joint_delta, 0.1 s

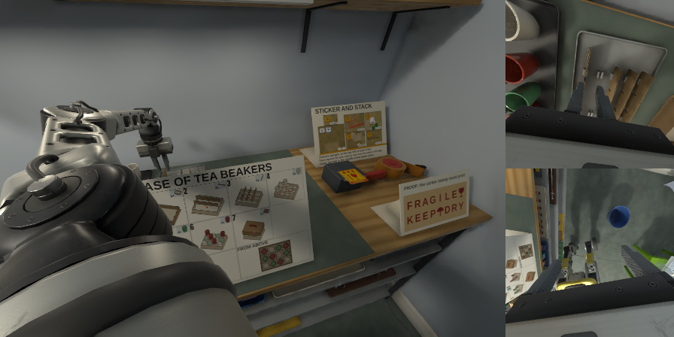R joints 140 45 -109 107 -52 98 -121, 358 -186 398, 0 0 -100, 0 -100 0, 110. L joints 98 98 -121 45 -74 73 13, 174 755 89, 0 0 -100, 92 -39 0, 22. Torso joints 437. Base. Head 52 36. Camera 93 69 523, 49 63 -59, 79 -61 0

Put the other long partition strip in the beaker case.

L492487459464551481492500 B500500500
